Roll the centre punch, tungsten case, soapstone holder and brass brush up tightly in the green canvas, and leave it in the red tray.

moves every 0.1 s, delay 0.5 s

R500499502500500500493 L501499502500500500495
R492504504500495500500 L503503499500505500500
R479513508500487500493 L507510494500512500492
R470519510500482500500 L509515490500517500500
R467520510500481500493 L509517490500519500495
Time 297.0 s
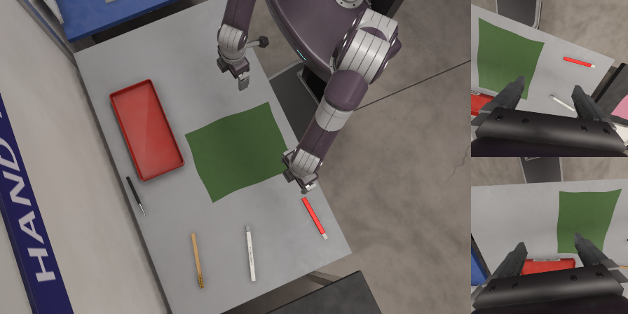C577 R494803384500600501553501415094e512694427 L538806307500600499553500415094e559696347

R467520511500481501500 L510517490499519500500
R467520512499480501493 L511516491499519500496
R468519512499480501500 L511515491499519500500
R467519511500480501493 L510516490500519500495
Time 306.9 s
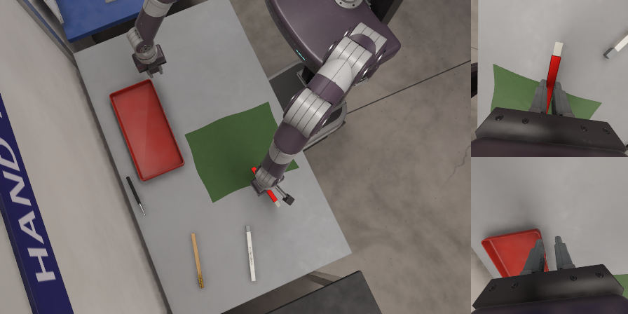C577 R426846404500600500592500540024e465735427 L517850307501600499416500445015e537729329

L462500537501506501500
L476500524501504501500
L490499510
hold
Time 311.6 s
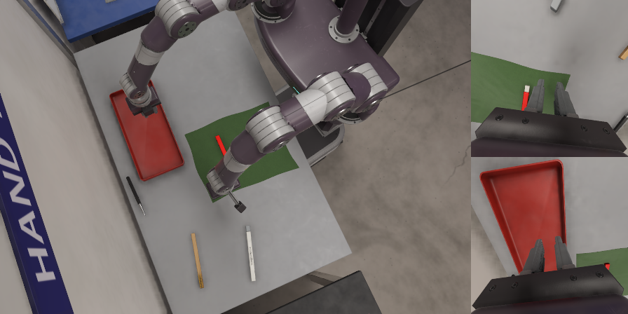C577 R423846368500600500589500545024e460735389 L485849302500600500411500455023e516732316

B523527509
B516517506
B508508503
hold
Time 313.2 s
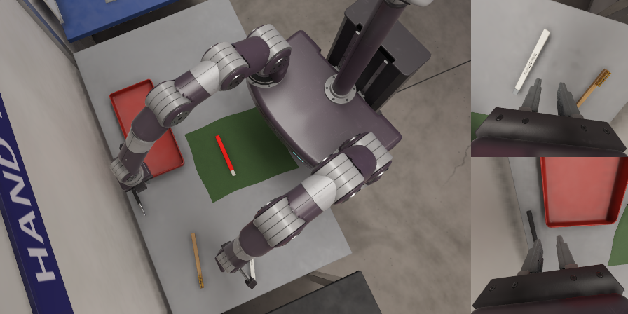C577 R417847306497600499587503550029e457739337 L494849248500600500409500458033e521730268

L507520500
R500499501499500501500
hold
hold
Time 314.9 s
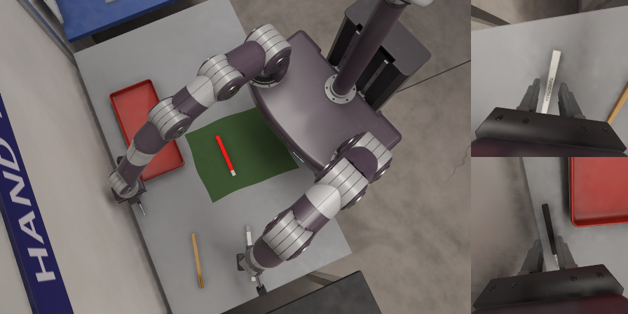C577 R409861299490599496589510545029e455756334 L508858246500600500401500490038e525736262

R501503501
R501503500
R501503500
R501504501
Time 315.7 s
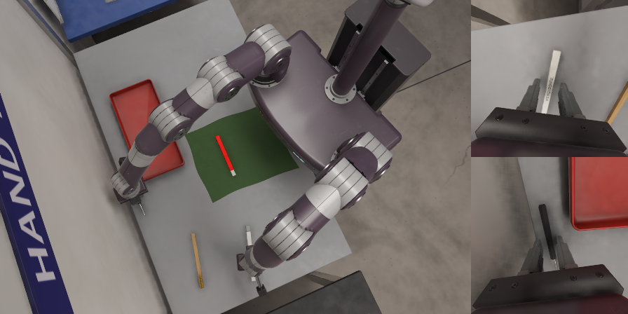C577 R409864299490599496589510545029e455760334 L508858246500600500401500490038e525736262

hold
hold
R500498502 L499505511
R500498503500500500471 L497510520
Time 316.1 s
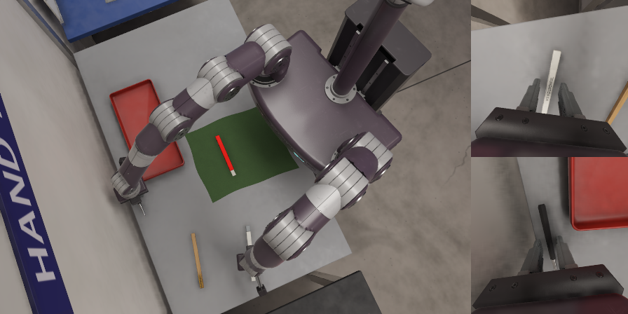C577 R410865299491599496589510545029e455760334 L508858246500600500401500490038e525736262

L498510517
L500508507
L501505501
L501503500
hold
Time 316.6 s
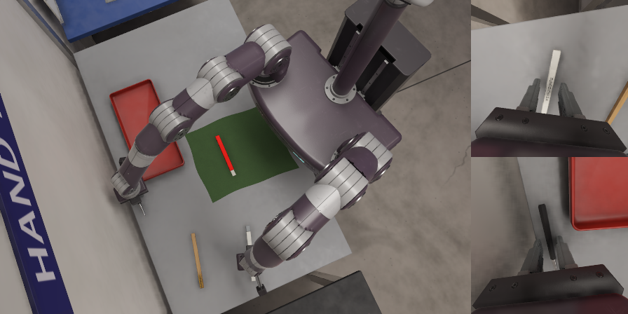C577 R409864299490599496589510545029e455760334 L507859247500600500401500490038e524736263

hold
hold
L500500501500500500462
hold
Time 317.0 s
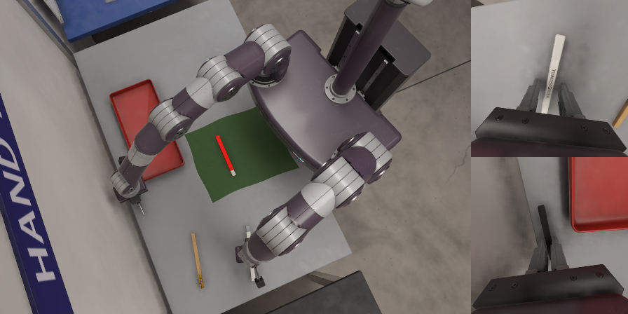C577 R409864300490599496589510545012e455759334 L507863251500600500401500490038e522739264

L501499500
hold
hold
hold
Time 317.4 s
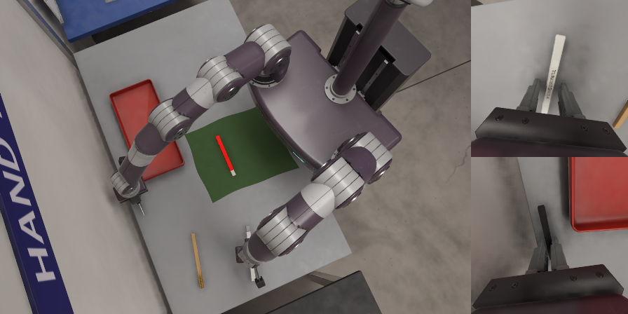C577 R409864300490599496589510545012e455759334 L507863251500600500401500490036e522739264

hold
hold
R502498501
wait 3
R500477501 L500479502
R500459505 L498460506
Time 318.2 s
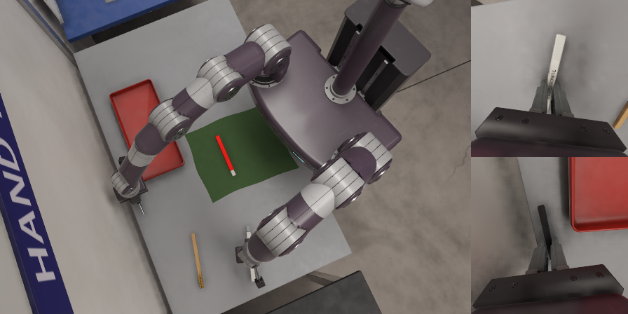C577 R409864300490599496589510545012e455759334 L507863251500600500401500490013e522740264

R504459520500499499500 L494460520500498500500
R510475537501500498500 L489475535500496500500
R513488547501500498500 L484488544500495500500
R514495551502500498500 L482496548501495500500
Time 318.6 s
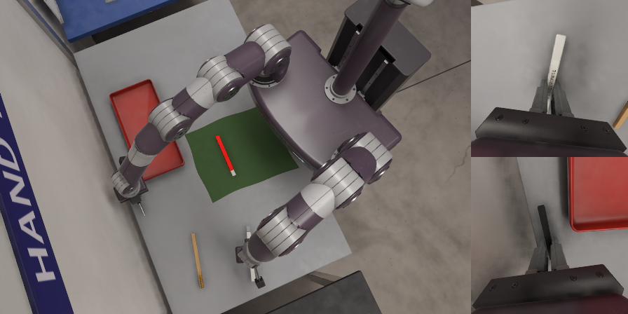C577 R410864300490599496589510545012e455759334 L507863251500600500401500490013e522740264

R515499552502500497500 L482500549501495500500
R515499552 L483500549500495500500
R515499551501500498500 L483499549500494500500
R516499552501500498500 L483499549501494500500
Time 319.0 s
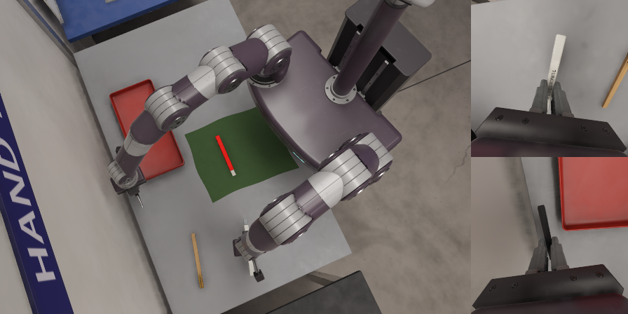C577 R411851307491600496589510545012e455743338 L504850258499600499401499487013e522727272

R516499552502500498500 L483500549501495500500
R515499552502500498500 L483500549501495501500
R515499551502500498500 L482500549501495501500
R516499552502500498500 L482500549501494500500
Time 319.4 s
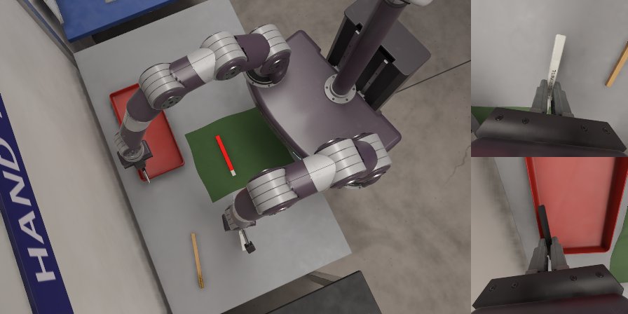C577 R416850328494600497589507545012e453734348 L496850278500600499402500480013e515726286

R516499552502500498500 L483500549501494500500
R515498548501500498500 L483500549501495501500
R510499531 L483500549501495501500
R505499512 L485500545500495500500
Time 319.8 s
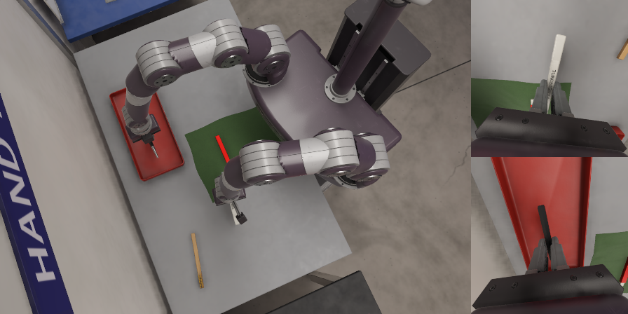C577 R422850346496600498589504545012e452729360 L490850296500600499404500473013e511727301

R502499501 L490499529
hold
L500499502501499501500
hold
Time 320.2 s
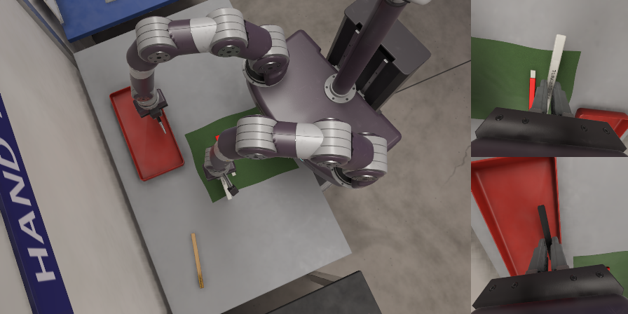C577 R427850367499600499589501546012e450726373 L482850316500600499406500465013e508729316

hold
L504511500
L505523499
L505525499
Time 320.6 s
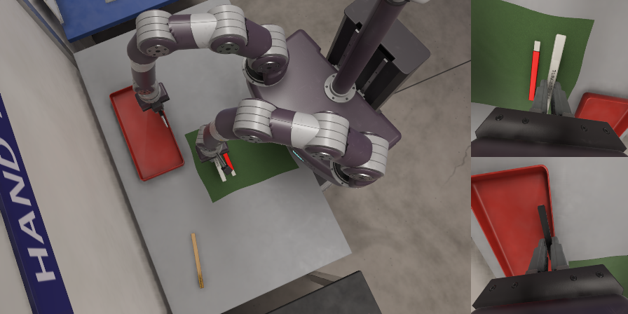C577 R429850373500600500589500546012e450726375 L476850331500600499408500461013e508732324

L502519500
L502513500
L502508500
L501505500
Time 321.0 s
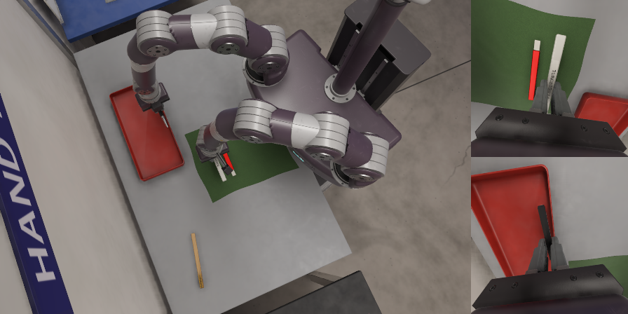C577 R429850373500600500589500546012e450726375 L476852331500600500408500460013e507733324

L501503500500500500510
L501501500500500500507
hold
hold
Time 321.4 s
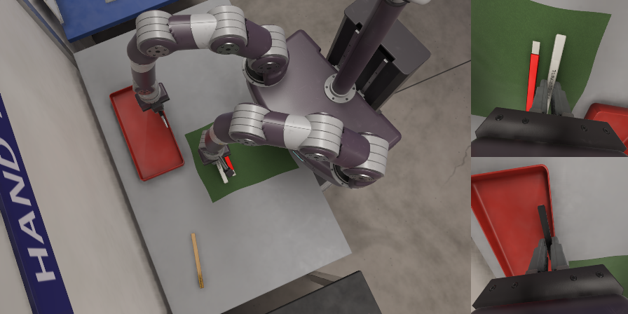C577 R429850373500600500589500546012e450726375 L477861331500600500408500460013e505741325

hold
hold
hold
hold
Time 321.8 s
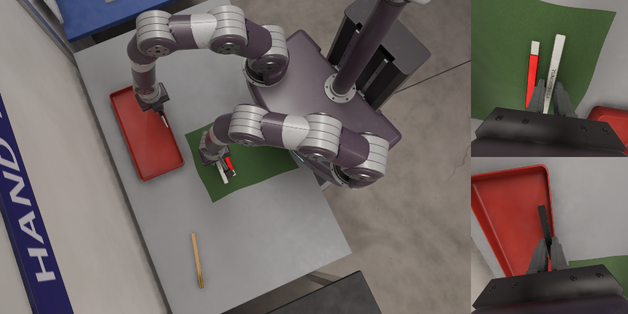C577 R429850373500600500589500546012e450726375 L477863331500600500408500460020e505742325

L502499499
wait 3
L501483499
L501467497500500500503
L498463485500501500500
L497470469500502500500
L495483456501503500500
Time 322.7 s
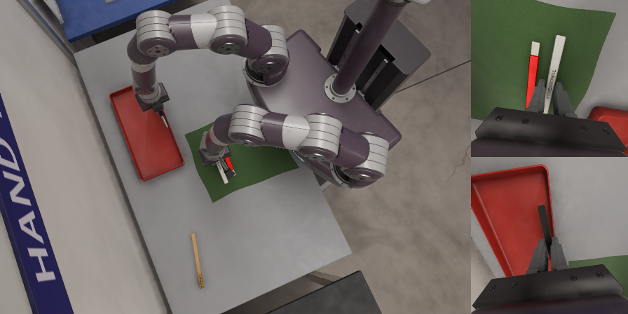C577 R429850373500600500589500546012e450726375 L477863330500600500408500460020e505742325

L493494448500504500503
L493499445500504499500
L493499444499504500500
L492499444499504500500
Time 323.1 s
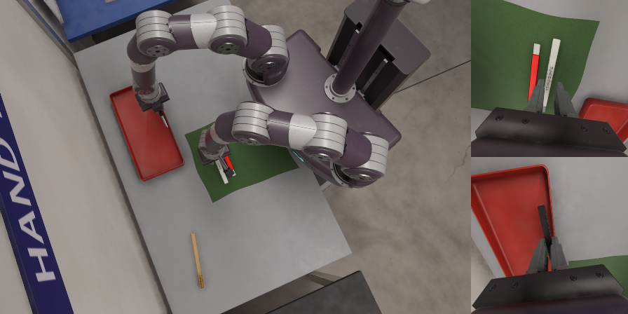C577 R429850373500600500589500546012e450726375 L477855330500600500408499460023e507733323

L493500445499504500505
L493500444500504500500
L492499444499503501500
L492500444499503501500
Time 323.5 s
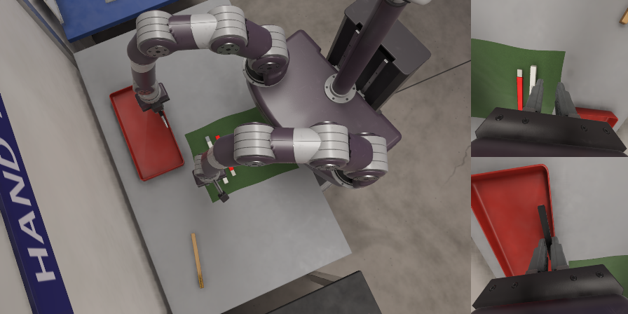C577 R429850373500600500589500546012e450726375 L474849308500600501406500465026e507730308

L492500444499504501504
L493500444499504500500
L493500444499504500500
L492502445499504501500
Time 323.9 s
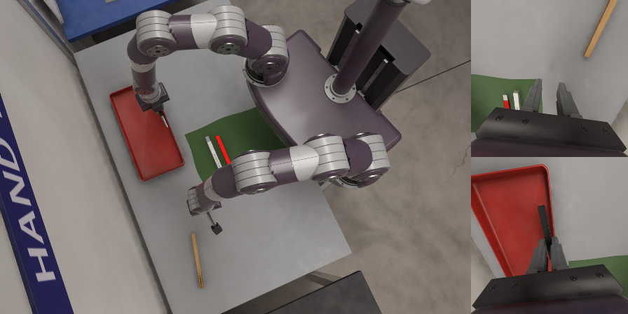C577 R429850373500600500589500546012e450726376 L471849285500600501404501471031e507733293

L493506448499504501500
L495518462
L498527478499501501503
L500521491
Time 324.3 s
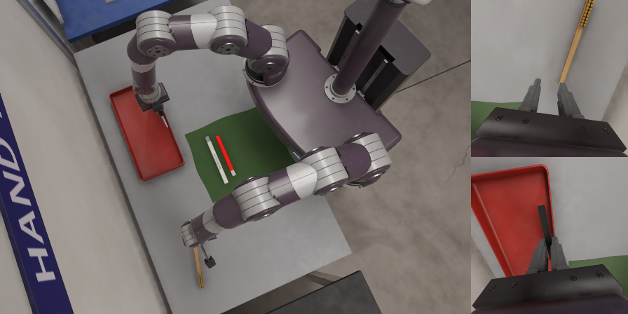C577 R429850373500600500589500546012e450726376 L467849265500600501403500475035e509739280

L501508497
hold
L501499501500500500500
hold
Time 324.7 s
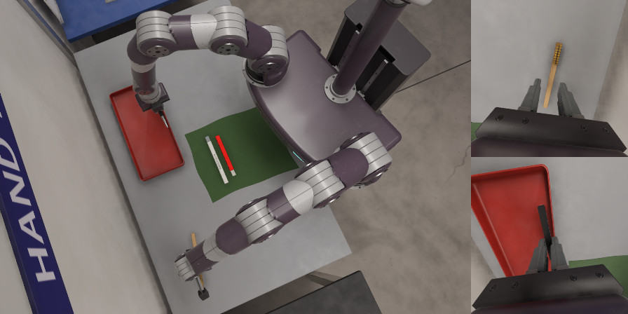C577 R429850373500600500589500546012e450726376 L464851243500600500402500480035e510751270

hold
hold
hold
L499505510
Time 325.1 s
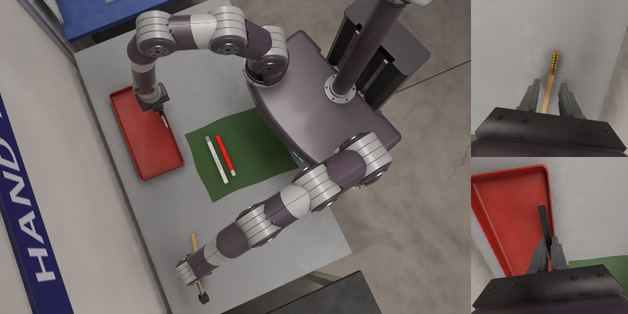C577 R429850373500600500589500546012e450726376 L464858240500600500402500481038e510757268

L497510519
L498511516
L499507506
L501505500
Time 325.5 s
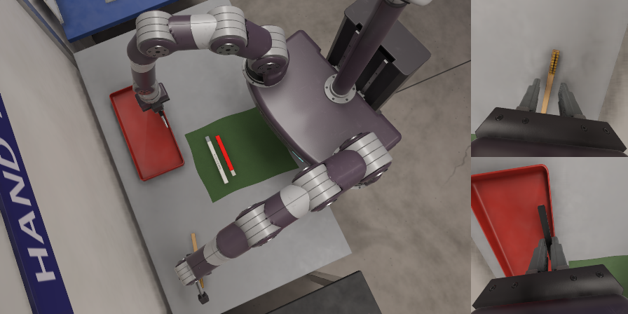C577 R429850373500600500589500546012e450726376 L464858240500600500402500481038e510757268

L501503499
L502501500
hold
hold
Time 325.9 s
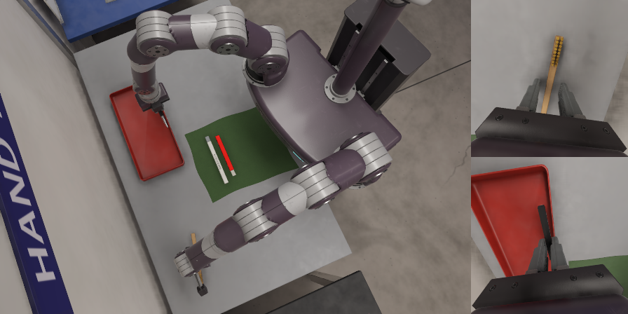C577 R429850373500600500589500546012e450726376 L463861245500600500402500481038e508759271

L501499500500500500462
hold
hold
hold
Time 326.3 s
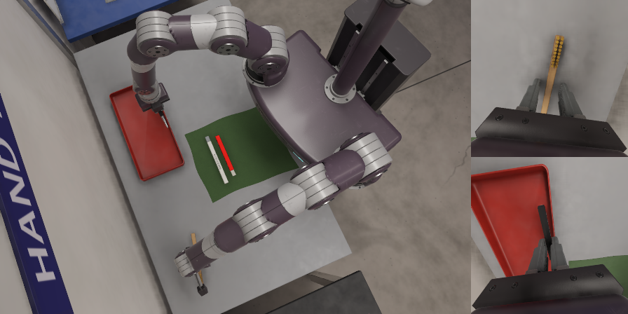C577 R429850373500600500589500546012e450726376 L463863245500600500402500481038e508761271

hold
hold
L502486500
L502472500
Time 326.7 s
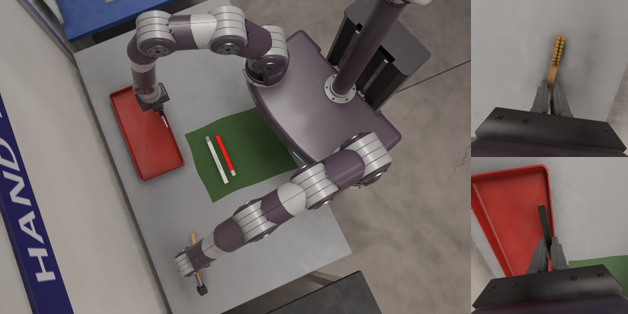C577 R429850373500600500589500546012e450726376 L462863245500600500402500481012e508761271

L501464500
L501466500
L501478500
hold
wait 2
